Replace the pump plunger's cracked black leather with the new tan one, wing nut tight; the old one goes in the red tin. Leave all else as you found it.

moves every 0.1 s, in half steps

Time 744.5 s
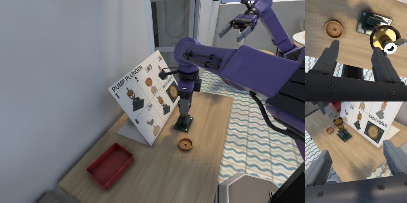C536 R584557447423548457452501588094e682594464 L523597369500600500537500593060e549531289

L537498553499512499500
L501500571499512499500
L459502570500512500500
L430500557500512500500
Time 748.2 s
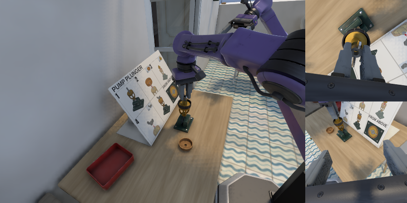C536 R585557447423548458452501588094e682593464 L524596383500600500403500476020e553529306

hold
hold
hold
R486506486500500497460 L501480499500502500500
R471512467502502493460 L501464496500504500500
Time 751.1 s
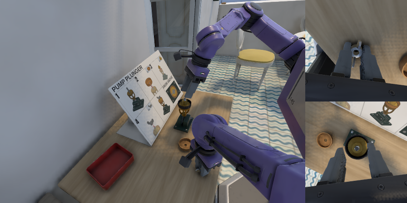C536 R524591383466594494484500599040e601536447 L531635324500600500459500591020e552542252

R493514498500500500496 L500500500500500500530
R487530498
R486544497
R490544498
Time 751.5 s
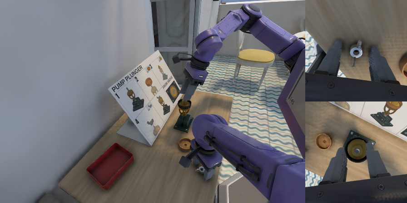C536 R523595383466594495484500599036e599537446 L531635324500600500459500591050e552542252

R494536500 L500492500
R499524501 L500484500
R500514500 L500470500
R501506499500500500464 L500460500
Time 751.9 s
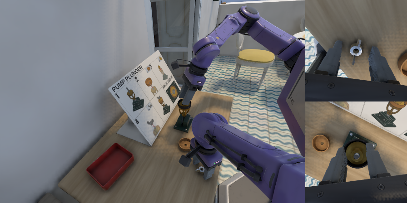C536 R522600383466594494484500599036e598539446 L531633324500600500459500591050e553541251

L500456500
L500456500
L500464500
L500472500
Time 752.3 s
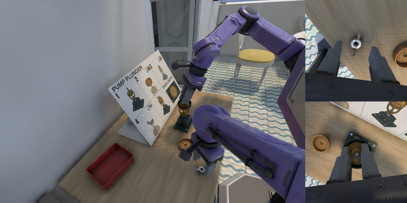C536 R522600383466594494484500599021e598539446 L531626324500600500459500591050e555539250

L500482500
R501500501
hold
hold
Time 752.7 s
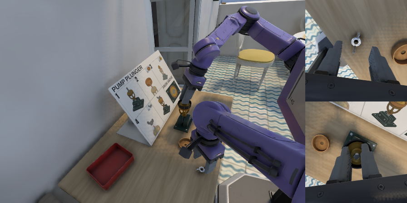C536 R522600383466594494484500599021e598539447 L531623324500600500459500591050e556538250

R500480500 L502490520501506501526
R500460500 L502480542504516504500
R500436500 L507462574507532507500
R501426501 L509448596511548512500e489468555
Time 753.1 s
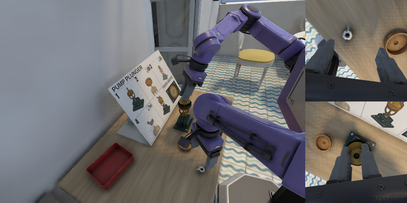C536 R522594383466594495484500599021e599538446 L531620331498600502469497595076e555537253

R503422503 L512434613512564516500
R508424506500502500500 L509428622514576523500
R526440522500506500500 L506424625512584527500
R550458543500510497500 L499424626512588530500
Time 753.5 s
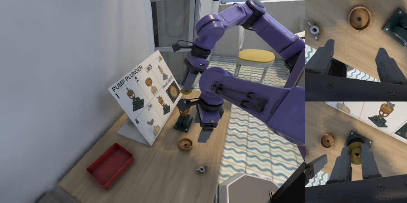C536 R524583385466594495485500599021e602533445 L532608350488599512512490599076e553531263

R578486569499516496500 L492426627512588533500
R597506587500522494500 L483428630509586536500
R607524594500524494500 L471436628506578535500
R606530593500524494500 L459446622505570534500
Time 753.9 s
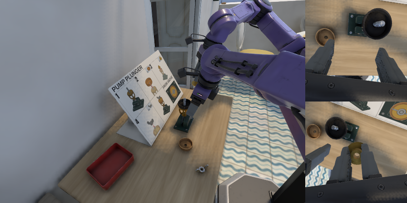C536 R539583398467594498497501600021e615533456 L529597371479595524557493582076e552528275

R590526577500518494500 L454472602502554528500
R568518559501514496500 L456500578501540521500
R542510535 L468528547501524513500
L483548522503514509500
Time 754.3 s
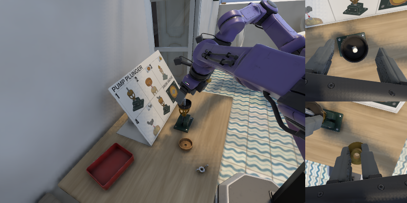C536 R550586408469595501504500600021e628537464 L523597384474592529574500567076e550529286

L491552505
L497546500
L499530499
hold
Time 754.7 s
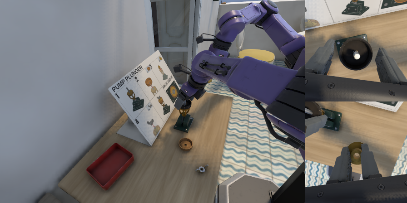C536 R550586408469595501504500600021e628538465 L523604384473591531575500566076e548532287

L500504500500500500500
L500500500
hold
hold
L500500500500500500460
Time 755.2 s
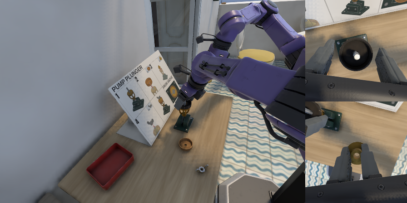C536 R550586408469595501504500600021e628538465 L523604384473591531575500566070e548532287

L500500500500500500460
L501500499500500500460
L501500499500500500490
L501490499500500500490
L500472500500500500490
L500450500
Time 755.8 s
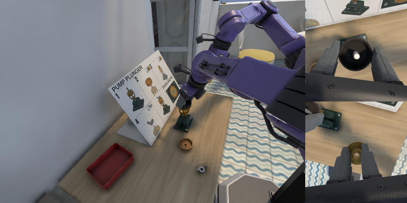C536 R550586408469595501504500600021e628538465 L523603384474592530576500566057e548532287

L500434500
L500430497
L499428496
L486436483499496499500
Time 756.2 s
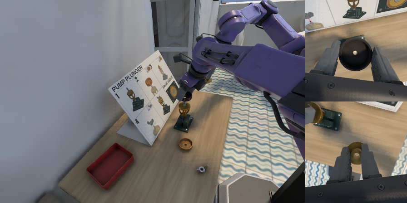C536 R550586408469595501504500600021e628538465 L523592384473591531576500566057e550529285

L465450461499492499500
L442470437499488499500
L420490416499486499500
L404506406499482499500e500512445
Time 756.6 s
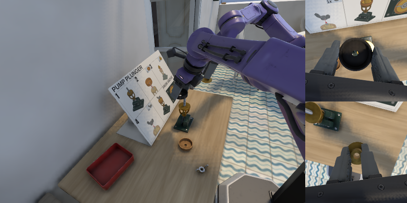C536 R550586408469595501504500600021e628538465 L515586376473592529572500569057e551528279

L396518403499478499500
L391526407499474501500
L390532412499472501500
L387536414499472501500
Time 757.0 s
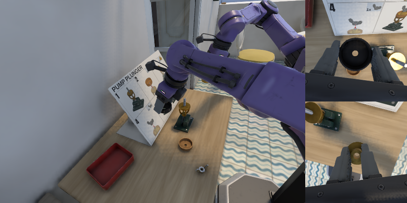C536 R550586408469595501504500600021e628538465 L500589363470592525564500577057e550531272

L387540417499472501500
L385544421500472500500
L385546427499472501500
L384550431499472501500
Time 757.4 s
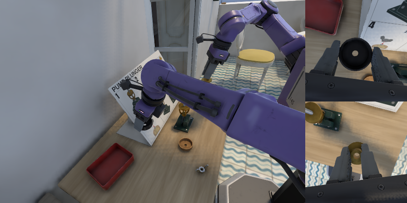C536 R550586408469595501504500600021e628538465 L479596348467592519549500587057e547537270

L382552436500472503500
L382558441500474503500
L382562444501476504500
L389568451501480504500
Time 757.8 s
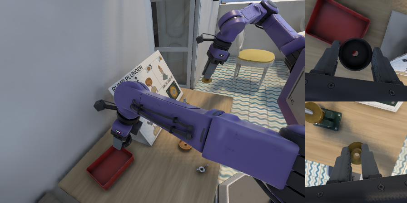C536 R550586408469595501504500600021e628538465 L462604339464592514537500593057e542545275

L400574460501482504500
L424572473500486503500
L454562486
L479542495
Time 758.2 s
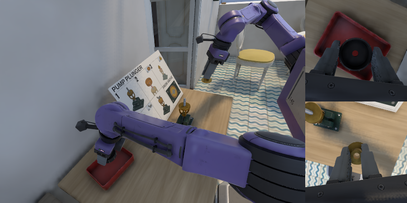C536 R550586408469595501504500600021e628538465 L445617332462592511527500596057e537555282

L493522501
L500508503
hold
hold
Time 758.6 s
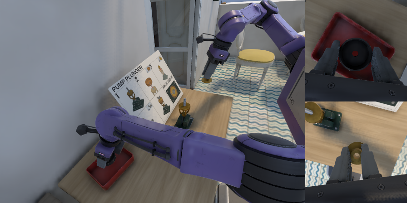C536 R550586408469595501504500600021e628538465 L445620332461592511527500596057e537557283

hold
L500518500
L500540500
L500558500
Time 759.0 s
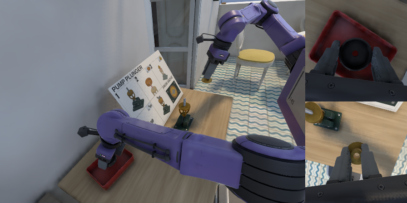C536 R550586408469595501504500600021e628538465 L445624332461592511527500596057e537558283

L500560500
L500550500
L501534499
hold
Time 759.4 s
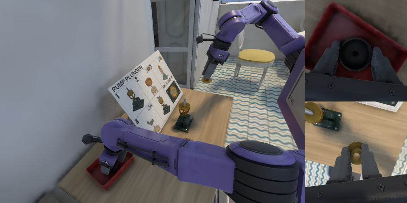C536 R550586408469595501504500600021e628538465 L445632332461592511527500596057e536562283

hold
L500502500
hold
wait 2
L501500501500500500511
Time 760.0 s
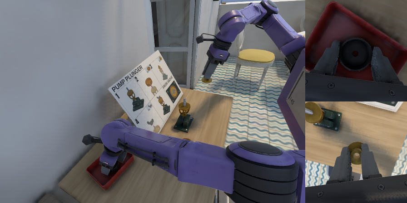C536 R550586408469595501504500600021e628538465 L445632332461592511527500596057e536563283

hold
hold
hold
L501488499
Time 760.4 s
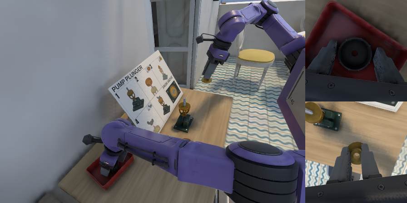C536 R550586408469595501504500600021e628538465 L445632332461592511527500596068e536563283

L501470499
L503448500500500500516
L507430502500502500500
L528424506499508499500
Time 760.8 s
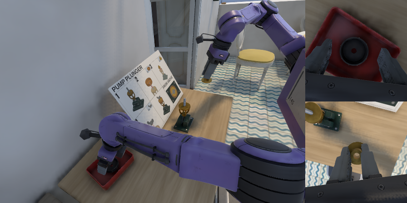C536 R550586408469595501504500600021e628538465 L445624332461592511527500596084e536559283

L559428515499514499500
L593440524497522497500
L618454531497528494500e534434437
L631468532496534493500
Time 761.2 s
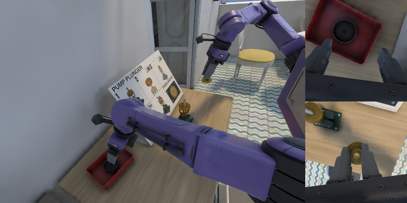C536 R550586408469595501504500600021e628538465 L460614336464592514539501592084e540549274

L638480534496538493500
L639488535497540494500
L641494537497542494500
L639498535497542494500
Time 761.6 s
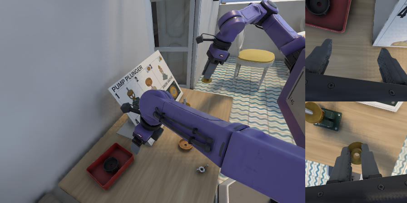C536 R550586408469595501504500600021e628538465 L482612342470593520558502581084e546542265

L641504537497542494500
L641510537500540494500
L639518535500540494500
L632528534501536496500
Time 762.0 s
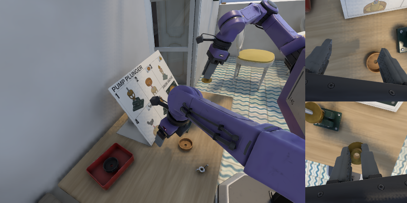C536 R550586408469595501504500600021e628538465 L505613347477594525575501566084e549541259

L624540531500532497500
L600550526500524497500
L566552517500516497500
L534542509
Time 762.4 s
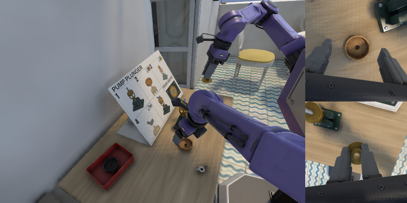C536 R550586408469595501504500600021e628538465 L520621351481594528583500556084e549541259

R500500500 L513526502
hold
hold
hold
hold
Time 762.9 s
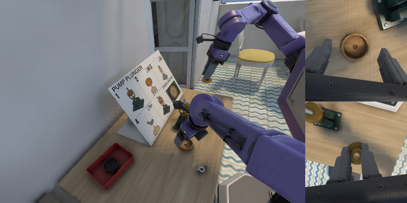C536 R550586408469595501504500600021e628538465 L521623351482594528583500555084e548542259

L497518506
L496534510
L496548510
L497548506
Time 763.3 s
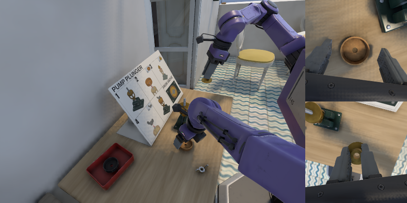C536 R550586408469595501504500600021e628538465 L520629353482594528583500555084e547544261

L500540503
L500526500
L500512500501500501500
hold
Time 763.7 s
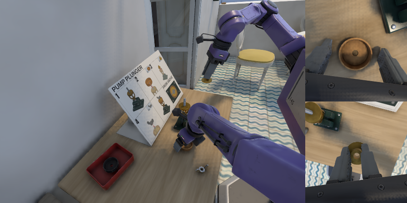C536 R550586408469595501504500600021e628538465 L520633353482594528583500555084e545546263

L500502500
L500500500500500500460
L501500499500500500460
L501500499500500500460
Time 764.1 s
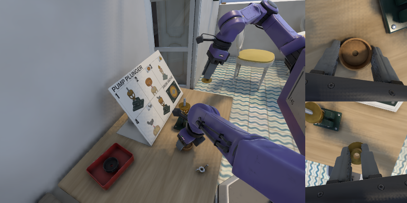C536 R550586408469595501504500600021e628538465 L520633353481594529583500555057e545546263

L501500499500500500490
L500500500500500500490
L500500500500500500490
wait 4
L500476500
L500450503
L501412510500496500500
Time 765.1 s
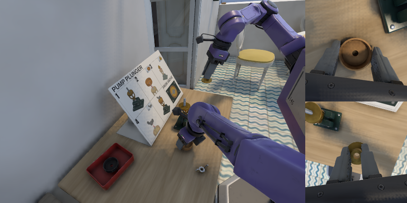C536 R550586408469595501504500600021e628538465 L520630353481594529583500555056e546545262

L502384520500494500500
L504368535500492500500
L505364554500490500500
L506370569499490499500
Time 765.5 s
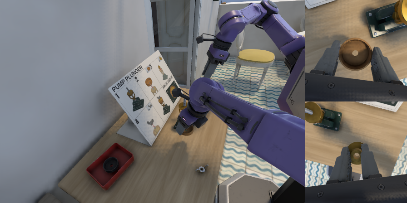C536 R550586408469595501504500600021e628538465 L520611357480594528581500558056e549537263

L507378585500488500500
L508392598500490500500
L509408608500490500500
L509442602500492500500
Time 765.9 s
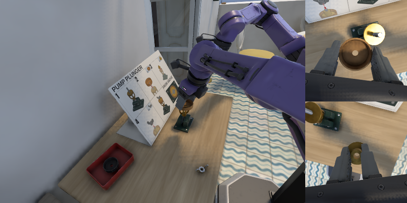C536 R550586408469595501504500600021e628538465 L521592372479594526577500563056e551529277

L508478589
L506512558501496501500e497498558
L502530531e497504531
L500528508
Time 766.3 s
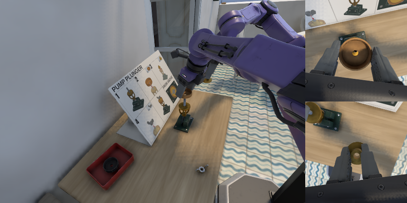C536 R550586408469595501504500600021e628538465 L523590384478594525576500565056e551528288

L500518500
hold
hold
hold
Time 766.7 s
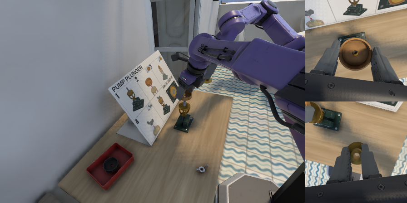C536 R550586408469595501504500600021e628538465 L523593384477594526575500566056e550529289

L500502500
L500504500
L500510500
L501514499
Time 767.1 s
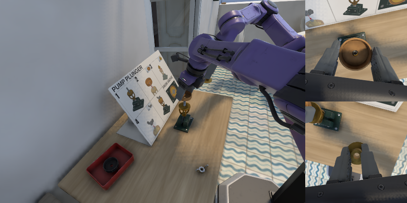C536 R550586408469595501504500600021e628538465 L522594384477594526575500566056e550529289

L501522499
L501528499
L500536500
L500540500
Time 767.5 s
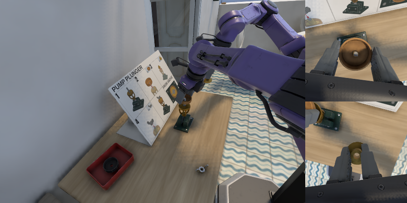C536 R550586408469595501504500600021e628538465 L523599384477594526575500566056e549530289

L500540500
L500534500
L500524500
L500514500
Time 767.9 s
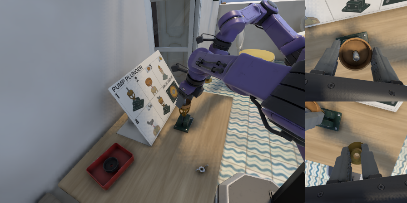C536 R550586408469595501504500600021e628538465 L522604384477594526575500566056e548532290

L501508499
hold
hold
L500502500500500500518
hold
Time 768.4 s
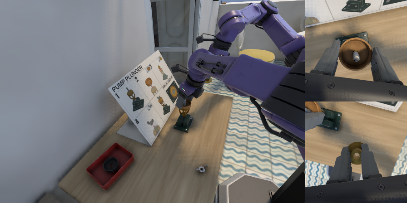C536 R550586408469595501504500600021e628538465 L522604384477594526575500566056e548533290

hold
hold
L501496499500500500485
L501478499
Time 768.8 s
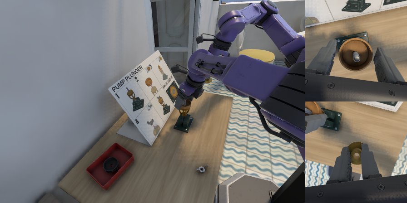C536 R550586408469595501504500600021e628538465 L522605384477594526575500566059e548533290

R497498497 L501456496499498499500
R485498484500498500500 L503444480500490494500
R465494467500494500500 L507446455500480492500
R437490444500488503500 L510468415500462483500
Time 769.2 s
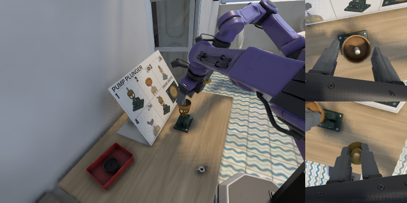C536 R549586406469595501503500600021e626537463 L523597382478594525572499569059e549530287

R412484423500482503500 L514494381500446477500
R397484408500478506500 L517520359498430472500
R393486403500476506500 L520538353495418469500e520502400
R401500412498478507500 L521550355492412469500e522508407
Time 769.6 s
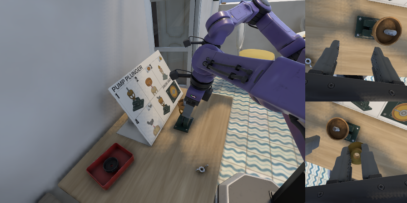C536 R533584393468595498493500600021e611533453 L525598362484597518544491589059e552529271

R418516426498482507500 L522560359491408470500e523514414
R444532451497488506500 L522568362489408472500e521522418
R469536474499492504500 L519576367488412476500
R489528491 L518584377486420480500
